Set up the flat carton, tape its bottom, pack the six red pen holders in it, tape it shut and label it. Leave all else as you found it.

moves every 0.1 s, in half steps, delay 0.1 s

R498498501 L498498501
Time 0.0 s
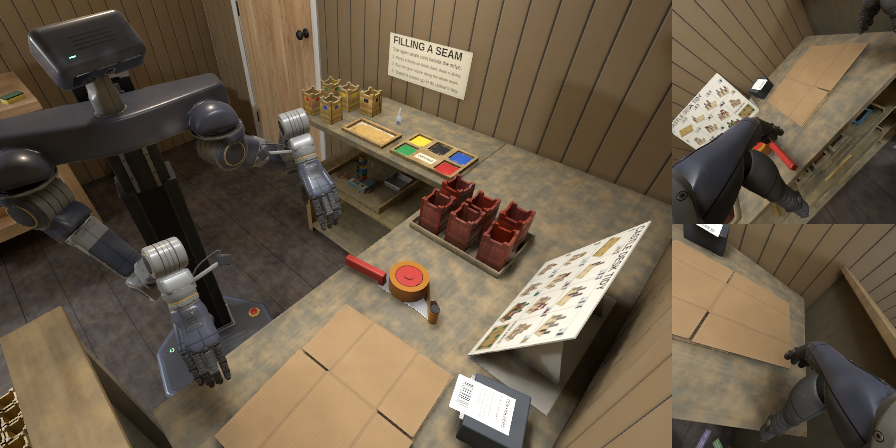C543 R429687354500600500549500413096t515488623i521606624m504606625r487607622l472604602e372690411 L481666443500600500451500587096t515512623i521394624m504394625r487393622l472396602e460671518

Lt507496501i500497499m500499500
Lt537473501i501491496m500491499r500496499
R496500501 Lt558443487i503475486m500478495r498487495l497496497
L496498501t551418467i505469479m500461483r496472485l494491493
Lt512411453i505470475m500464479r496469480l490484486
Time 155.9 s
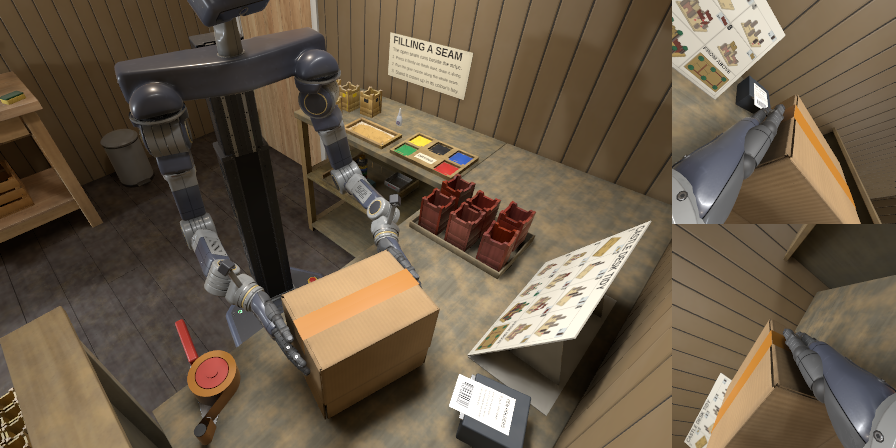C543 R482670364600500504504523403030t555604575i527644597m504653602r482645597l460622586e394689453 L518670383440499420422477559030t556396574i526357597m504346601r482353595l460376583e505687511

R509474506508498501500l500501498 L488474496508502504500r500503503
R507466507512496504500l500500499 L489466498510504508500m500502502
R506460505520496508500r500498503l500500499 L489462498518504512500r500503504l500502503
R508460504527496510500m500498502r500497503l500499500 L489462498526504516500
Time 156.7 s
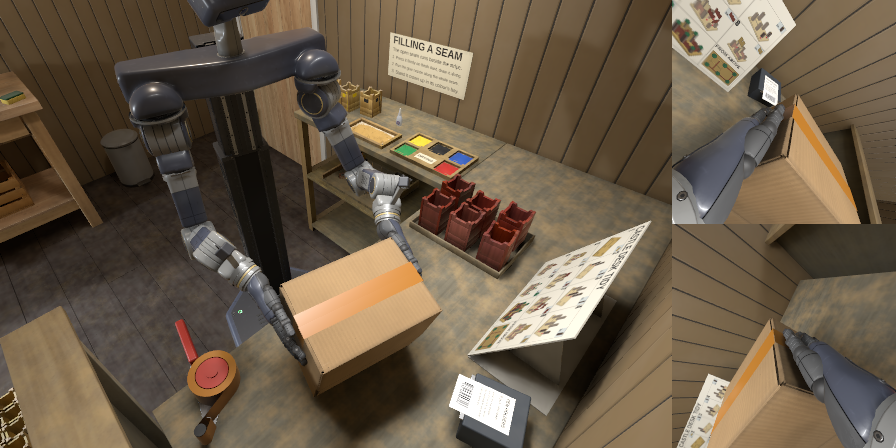C543 R483658363599515506497552415030t555604575i527644597m504654601r482646596l460624584e401683435 L518658382440515421428448545030t556396574i526357597m504346601r482354596l460376583e523678498

R510482498538496515500m500499501r500497504l499501496 L493482493535504522500m500502503l500504504
R510488498538496515500 L494488492535502522500m500503504l500503504
R510494498539496517500m500499501r500496505l499501496 L493494490533502523500m500502503r500505506
R510500498539496517500m500497503r500494507l500498500 L493500490533502523500l501503503
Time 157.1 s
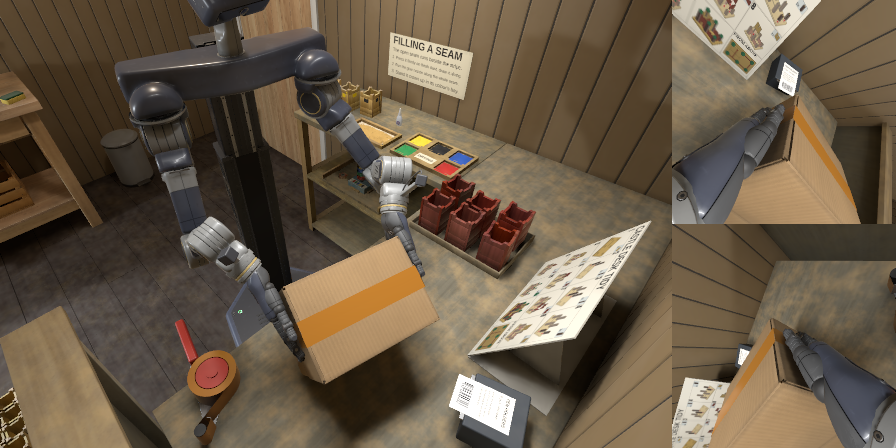C543 R484655361596527512488572432031t555604575i527644596m505655600r482647594l460625580e407675421 L519655380437527427437428528030t556396574i526357597m504347603r482355597l460376585e533667487

R510508498538496515500l500499501 L495508489535502522500l501504504
R512514496538496515500m499496505r500493508l500498504 L496514488535502522500m500501501l501503503
R514520495538498515500m499495505r500493508l500499504 L496520488533502523500l501503503e513460459
R513526494539498514500m499495506r500492509l500498505 L496526488533502523500e509462460
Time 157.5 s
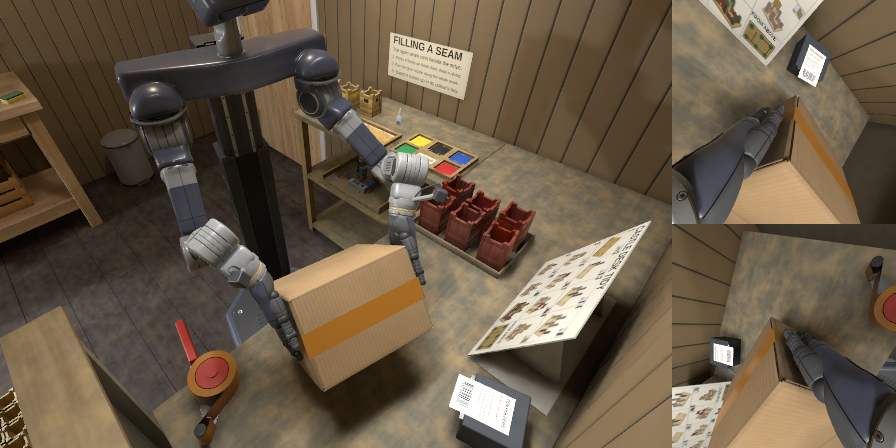C543 R485659359591536521477585453031t555604575i527644596m505655600r483647595l460625581e413666412 L520659378433536435448415506030t556396574i526357597m505347603r482355597l460377585e538658478

R513532494539498514500i500499501r500492509 L496532488533500523500e500466458
R514538495538498515500r500492509 L495538486533500523500m499501501
R514546495538498515500m499495505 L495546486533500523500
R513550494536500514500 L495550486532498524500m499501501l500504504
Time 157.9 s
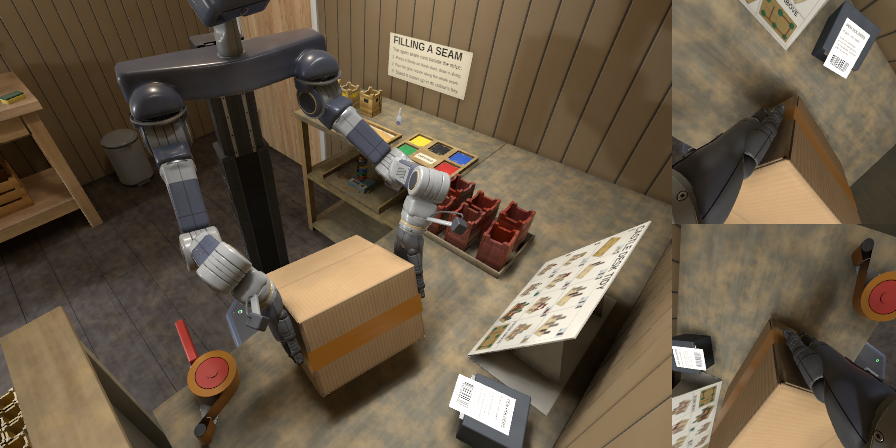C543 R487667357585542532464590477029t555604575i527643597m505654602r483646596l460624584e417656405 L521667376427542446461410482030t556396574i526357597m505347602r483355597l461377585e537651469

R512550496532500511500r499493507 L496550488527498520500
R512546499527502508500l500499501 L495546489521498517500
R510536503519502503500r499493507 L493536493515498514500l500504505
R508526504513502501500 L490526497508498511500
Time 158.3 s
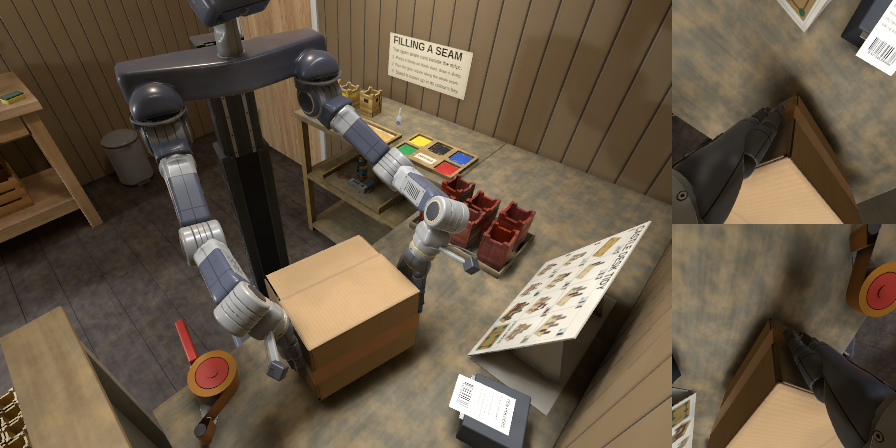C543 R488678355580544541453588495029t555604575i527643597m504653602r483645597l460624584e421647402 L523678374423544454471411463030t556396574i526357597m504347602r483355597l460377585e534646462

R503516505509502499500r499492508l501498502 L493516500503496508500
R500508503 L498508501m499501501r499505505l500504504
R493502500501502494500m499496504l501497503 L505502507497498502500
R486498500494502492500 L506500513490498500500m500500499
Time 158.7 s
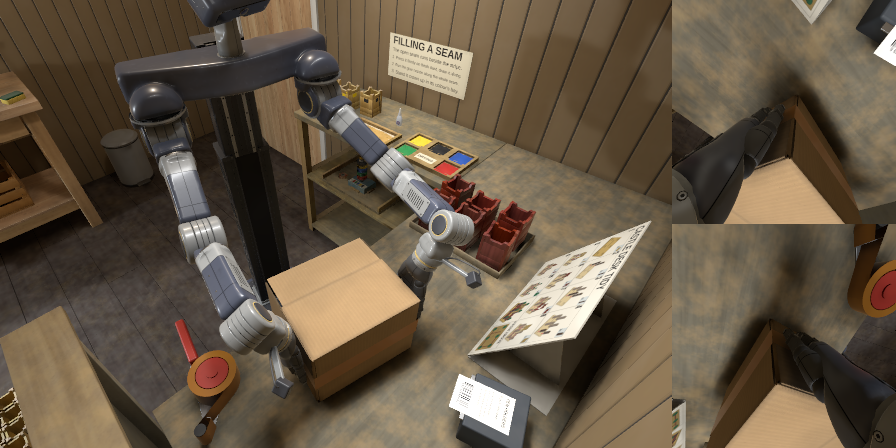C543 R487682354579544543452588499028t555604575i527643597m504651604r483643599l461622586e421646401 L523682375421543456474412460029t556396574i526357597m504347603r482356599l460378587e534646462

R482496505482502485500m500500501l499500500 L505496518480498492500
R480494514472502481500m501503497r500498502l499502498e460576533 L502494523470498485500m501499499e516550562
R479492519462502478500m501504496r500499501 L497494527462500480500r501499499l500497497
R482492523457500477500r500505496 L490494527455500478500r501496496
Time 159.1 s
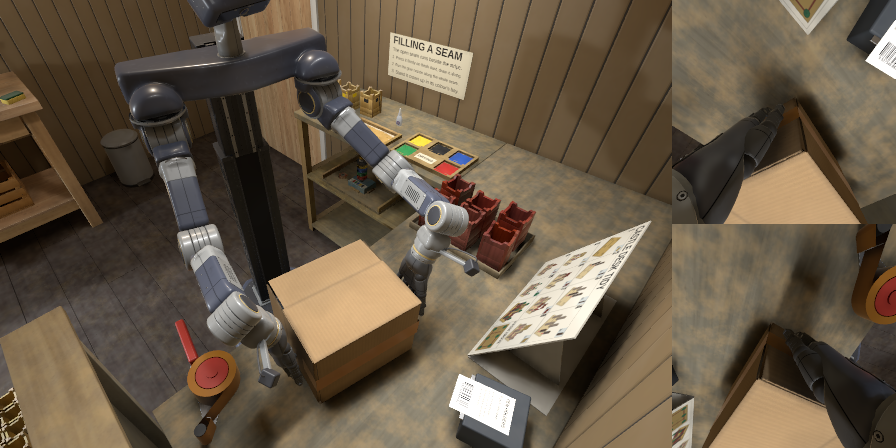C543 R484681355584541536462591484028t555604575i527643597m504651604r482638604l460622586e413662408 L524681378425542448466409476030t556396574i526357597m504347602r482360602l460381589e536657475

R484492523454500473500r500506494 L487492526453500474500l500497497
R487494524454500473500r501505494 L486492525453500474500r500497497
R486498522453500474500r501501498 L487498524451500476500l500499499
R487502524452500473500r501499500 L486502522451500476500
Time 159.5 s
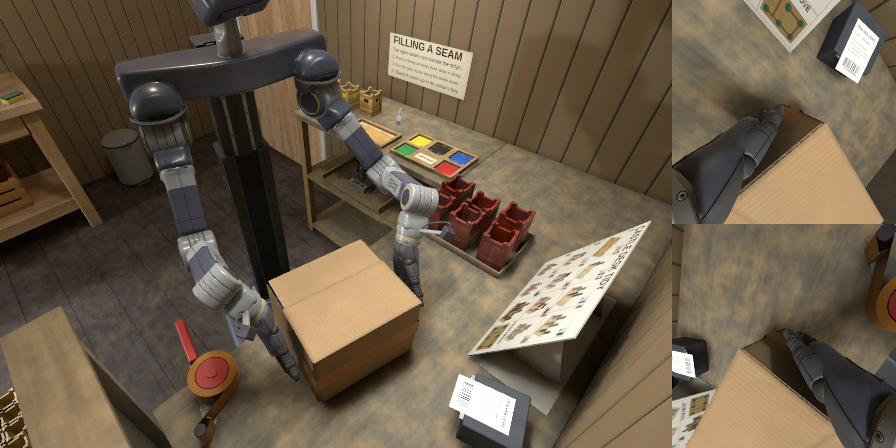C543 R481680359591534523479586453029t555604575i527643597m505653602r482642601l460623585e404677424 L522680383433534434449414508030t556396574i526357597m504347602r482355598l460377586e529673492

R487508524452500473500r500503496 L486508522453500474500e433558571
R488512521453500474500 L488514521453500474500
R489516520454500473500 L487516519453500474500
R491518519457500474500 L487516516457500477500
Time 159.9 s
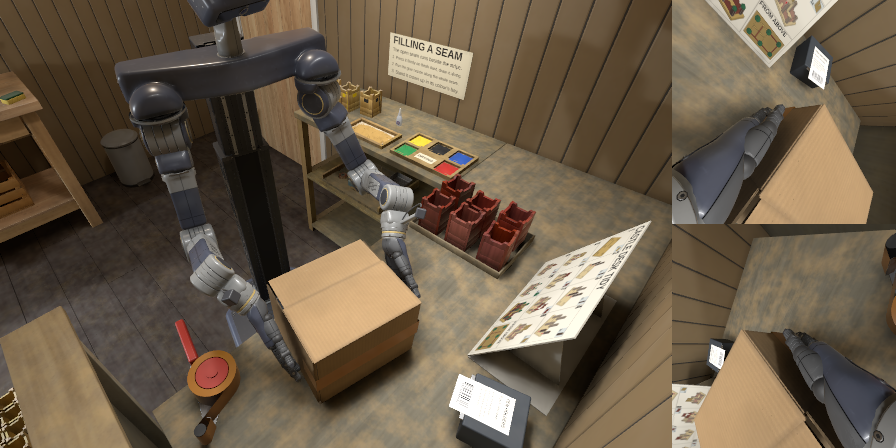C543 R479682364597522513495566425029t555604575i527643597m505653602r483641602l460623585e397687445 L520682387438521424434434536030t556396574i526357597m505347602r482355597l460377585e510685507

R492512510472500485500 L492510510474500487500
L498504504489498495500
hold
hold
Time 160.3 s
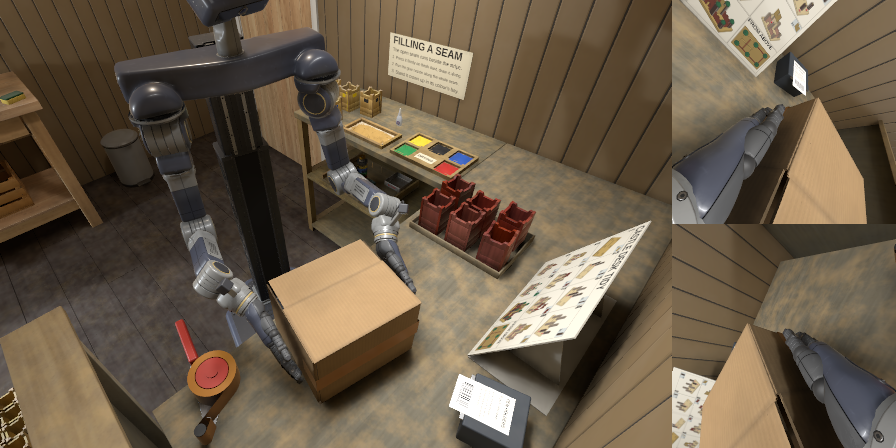C543 R477684365598515510501553415029t555604575i527643597m505653602r483642602l460623585e395688451 L519684388440514421428448545030t556396574i526357597m504347602r482355597l460377585e502688511

R500498503 L500498503
hold
R498496504
hold
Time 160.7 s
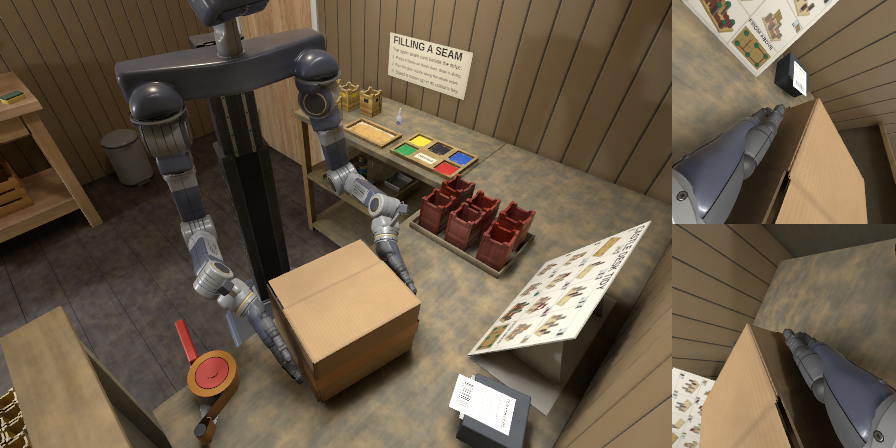C543 R478684365598515510501553415029t555604575i527643597m505653602r483642602l460623585e395688451 L519684388440514421428447545030t556396574i526357597m504347602r482355597l460377585e502688511

R500498503
hold
hold
hold
R497506510479500488500 L493508507480502489500
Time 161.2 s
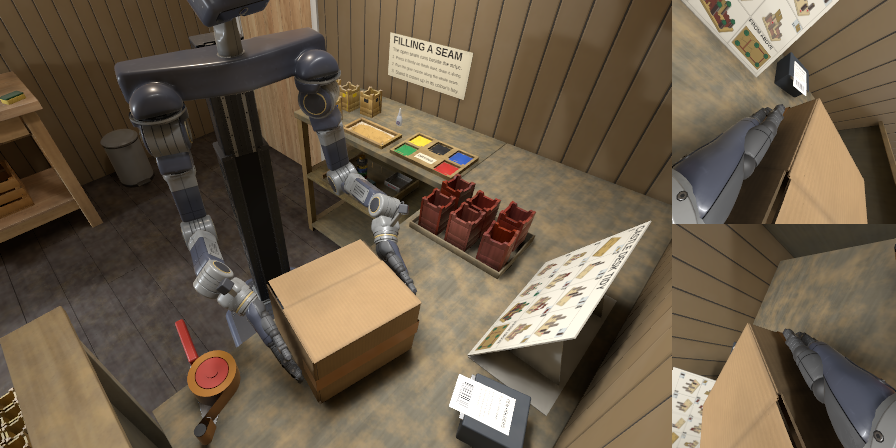C543 R478683366598515510501553415029t555604575i527643597m505653602r483642602l460623585e395688451 L519684388440514421428447545030t556396574i526357597m504347602r482355597l460377585e502688511

R495514518462500478500 L488516514462502480500
R494518519461500479500 L486516515461500479500
R497514517469502483500 L486512512469498483500
R504510512479502488500 L485510503479498488500
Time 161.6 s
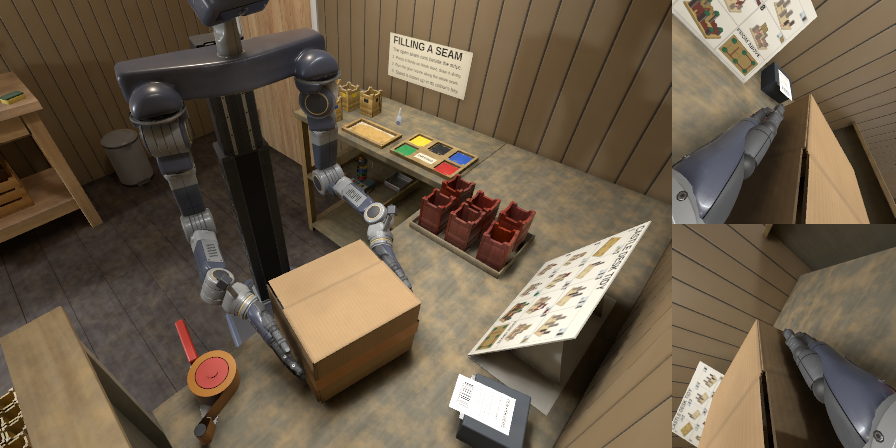C543 R477686369600502508507528404029t555604575i527643597m505653602r483642602l460623585e392689461 L516686391441501419423471556030t556396574i526357597m505347602r482355597l460377585e486689514

R511506512488500494500 L486506498490498492500
R514500510 L484500494
R512494511500500500500r499503496 L484494494
R511486509503498500500 L485486496501504502500
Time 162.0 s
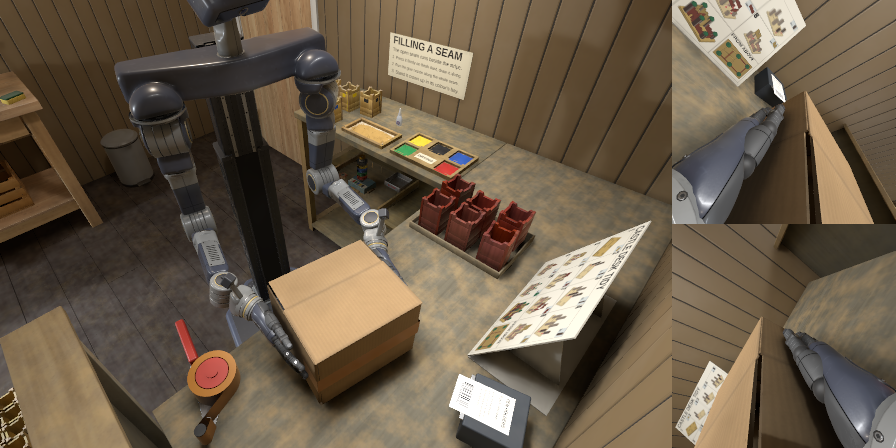C543 R479687370600500506506523403029t555604575i527643597m505653602r483645598l460623584e391689462 L514687390442500418420477556030t556396574i526357597m504346601r482353596l460376584e484689514

R511478509506496501500r499501498 L489478498502504503500
R510468508511496505500 L489470498507504507500m500502502r500503503l500501501
R509462506515496507500r500497502l501498502 L489464495515504511500m500502503r500503504
R511462505524496510500r499499499 L491462494522504514500r500504505l500502502
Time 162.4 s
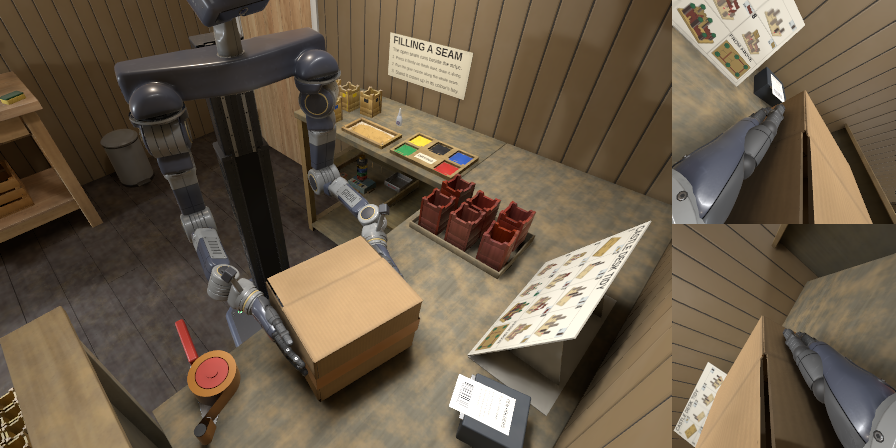C543 R479681370600504506505530405029t555604575i527643597m505654601r483646597l460624583e392689461 L514681389442503418422470554031t556396574i526356596m505345600r482353595l460375583e488689514

R513464501531496513500r499496502l501498503 L493464493529504517500i500501501m500503504l500503503
R513466498536496516500r499499498 L493466490532504521500r501505506l500504504e593488476
R512468496537496518500r499498500 L495468489535502522500m500504504r501505506e604480467
R514472495537496518500m500498502r499499498 L496472488535502522500i501500500e601472456
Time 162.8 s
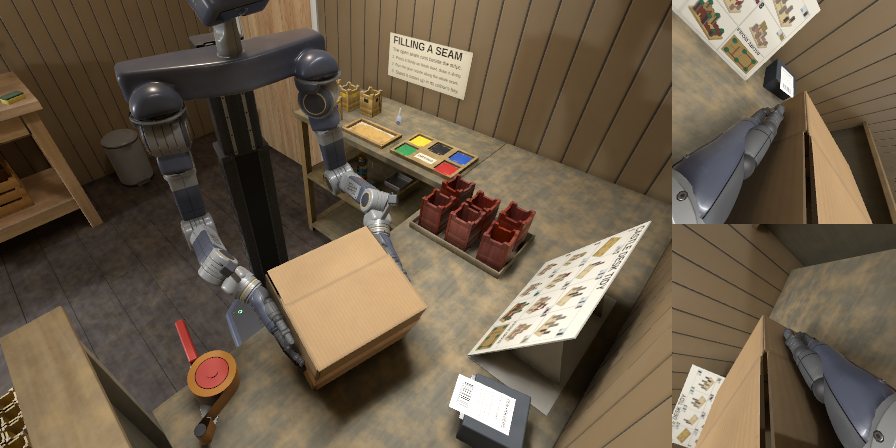C543 R481675368598515508499552415030t555604575i527643597m504655600r482646594l460625582e396688450 L515675388442515420427448544030t556396574i526357597m505346601r482354596l460377584e505687509

R513476494537496518500r499499500 L498474487533502523500i500499500r500505505e594464449
R513480494539496517500m500497503 L497480485534502525500l499502502
R514482492539496517500r500499502 L497482485536502524500r500504504
R513488491539498517500m499497504r500498503l500496505e524462422 L497486485535502522500i500500499m499502503r500505505
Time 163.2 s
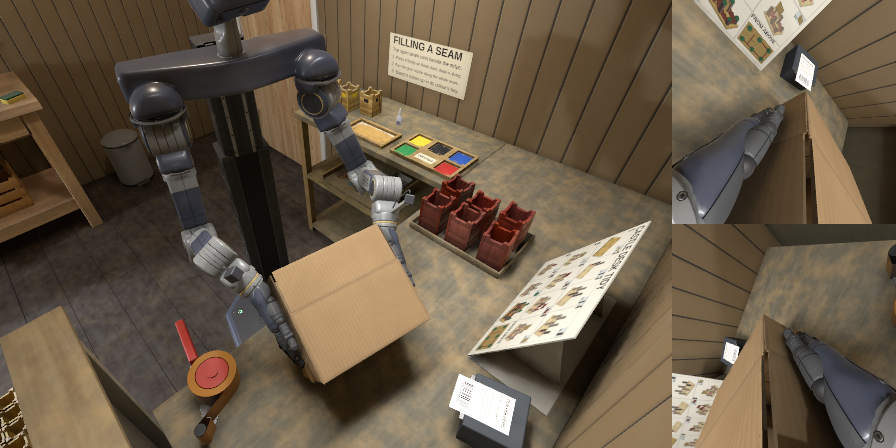C543 R482671366595527515490572431030t555604575i527644597m505655600r482646593l460626582e402683433 L517672385439527425436428526030t556396574i527356597m505346601r482354596l460377584e523678498

R515492490539498517500 L499490484533502523500i500499498
R515496490538498515500r500498504l500495505 L499496484534502525500
R515500490536498516500m500496504l501495506 L500502483534500525500i500499498m500503503r500505506
R515508490537498518500m500496505r501498504 L499506481533500523500r500506506
